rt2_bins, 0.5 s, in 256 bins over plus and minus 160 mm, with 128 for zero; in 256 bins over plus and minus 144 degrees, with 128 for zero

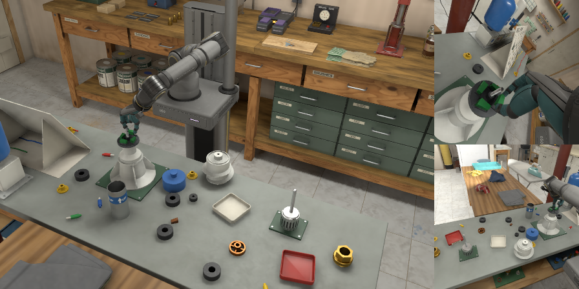R 480 24 207, 0 0 -100, -1 -100 0, 11, tips 13 22 104, 13 54 105, 6 38 52. Base. Camera 1407 797 1014, -73 -34 -60, -44 90 2

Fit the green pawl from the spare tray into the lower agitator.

0 125 126 117 128 128 128 255 128 128 128 128 128 128 128 128 128 128 128 128
